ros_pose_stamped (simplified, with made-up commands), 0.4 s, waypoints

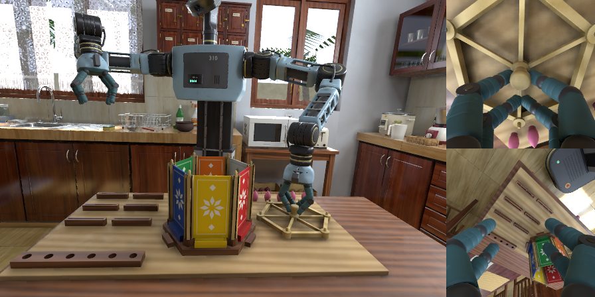R 445 -256 343, 9 13 -99, -82 57 0, 60, tips 19 -38 131, 19 38 131, -19 38 131, -19 -38 131. L 413 375 50, 0 0 -100, -26 -97 0, 13, tips 19 14 131, 19 -15 131, -19 -5 129, -19 8 129. Base. Camera 1070 273 347, -96 -18 -20, -20 98 4
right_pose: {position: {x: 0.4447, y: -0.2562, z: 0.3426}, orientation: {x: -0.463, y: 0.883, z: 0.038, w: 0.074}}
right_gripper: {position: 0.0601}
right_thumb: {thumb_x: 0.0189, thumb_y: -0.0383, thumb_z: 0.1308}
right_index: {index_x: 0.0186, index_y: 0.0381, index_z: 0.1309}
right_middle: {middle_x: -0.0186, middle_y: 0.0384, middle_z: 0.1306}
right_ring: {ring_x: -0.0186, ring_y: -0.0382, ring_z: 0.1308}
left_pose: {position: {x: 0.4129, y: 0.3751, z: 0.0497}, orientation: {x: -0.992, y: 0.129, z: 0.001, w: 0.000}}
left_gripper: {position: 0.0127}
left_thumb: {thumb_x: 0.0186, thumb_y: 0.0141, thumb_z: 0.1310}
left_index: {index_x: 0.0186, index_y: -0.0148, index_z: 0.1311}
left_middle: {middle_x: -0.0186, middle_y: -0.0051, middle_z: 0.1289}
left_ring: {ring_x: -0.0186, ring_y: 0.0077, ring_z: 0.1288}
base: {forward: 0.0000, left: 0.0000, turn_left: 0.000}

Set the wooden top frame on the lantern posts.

right_pose: {position: {x: 0.4444, y: -0.2563, z: 0.3428}, orientation: {x: -0.463, y: 0.883, z: 0.038, w: 0.074}}
right_gripper: {position: 0.0608}
right_thumb: {thumb_x: 0.0190, thumb_y: -0.0388, thumb_z: 0.1307}
right_index: {index_x: 0.0186, index_y: 0.0388, index_z: 0.1307}
right_middle: {middle_x: -0.0186, middle_y: 0.0392, middle_z: 0.1303}
right_ring: {ring_x: -0.0186, ring_y: -0.0390, ring_z: 0.1306}
left_pose: {position: {x: 0.4124, y: 0.3746, z: 0.1279}, orientation: {x: -0.992, y: 0.129, z: 0.000, w: 0.000}}
left_gripper: {position: 0.0000}
left_thumb: {thumb_x: 0.0186, thumb_y: -0.0018, thumb_z: 0.1243}
left_index: {index_x: 0.0186, index_y: 0.0111, index_z: 0.1190}
left_middle: {middle_x: -0.0186, middle_y: 0.0121, middle_z: 0.1187}
left_ring: {ring_x: -0.0186, ring_y: -0.0081, ring_z: 0.1200}
base: {forward: 0.0000, left: 0.0001, turn_left: 0.000}
